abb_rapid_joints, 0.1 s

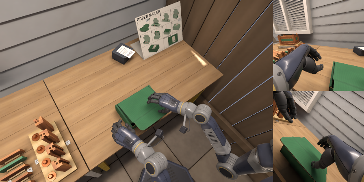R joints -54 8 34 113 16 -55 -20, 481 25 165, 41 30 -86, 69 52 50, 68, tips 15 6 124, 21 88 125, 4 88 126, -12 88 121, -28 90 109. L joints 18 -21 -26 131 -42 -45 69, 447 215 189, 71 -13 -69, -54 -73 -42, 18, tips 15 -29 124, 21 -61 126, 4 -62 125, -13 -62 122, -28 -66 110. Torso joints 622. Base. Camera 228 298 896, 44 -26 -86, -40 -91 7
T_ROB_R: MoveAbsJ [-54.3,8.1,34.2,112.9,16.0,-55.3,-20.2], vmax, fine, tool0;
T_ROB_R: g_MoveTo 67.6;
T_ROB_R: Set_thumb [14.9,5.6,124.0];
T_ROB_R: Set_index [21.4,88.1,124.9];
T_ROB_R: Set_middle [3.9,88.3,125.5];
T_ROB_R: Set_ring [-12.4,88.2,121.2];
T_ROB_R: Set_little [-27.5,90.3,108.9];
T_ROB_L: MoveAbsJ [18.3,-20.8,-26.3,130.8,-41.8,-45.5,69.1], vmax, fine, tool0;
T_ROB_L: g_MoveTo 18.1;
T_ROB_L: Set_thumb [15.2,-28.5,124.2];
T_ROB_L: Set_index [20.6,-61.2,125.6];
T_ROB_L: Set_middle [4.0,-62.0,125.3];
T_ROB_L: Set_ring [-12.6,-62.1,121.7];
T_ROB_L: Set_little [-27.6,-66.1,109.6];
Set_torso [621.7];
Set_base [0.0,0.0,0.0];

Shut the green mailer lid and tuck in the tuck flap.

T_ROB_R: MoveAbsJ [-55.4,1.3,33.5,111.6,19.3,-45.7,-19.4], vmax, fine, tool0;
T_ROB_R: g_MoveTo 70.5;
T_ROB_R: Set_thumb [14.7,3.0,124.6];
T_ROB_R: Set_index [21.0,88.4,125.1];
T_ROB_R: Set_middle [3.9,88.4,125.5];
T_ROB_R: Set_ring [-12.4,88.4,121.2];
T_ROB_R: Set_little [-27.9,89.8,109.0];
T_ROB_L: MoveAbsJ [14.5,-15.4,-14.8,133.6,-18.5,-50.6,41.6], vmax, fine, tool0;
T_ROB_L: g_MoveTo 9.8;
T_ROB_L: Set_thumb [15.2,-32.5,124.2];
T_ROB_L: Set_index [20.6,-55.3,125.6];
T_ROB_L: Set_middle [4.0,-57.0,125.3];
T_ROB_L: Set_ring [-12.6,-57.2,121.7];
T_ROB_L: Set_little [-27.6,-60.0,109.6];
Set_base [0.1,0.0,0.0];
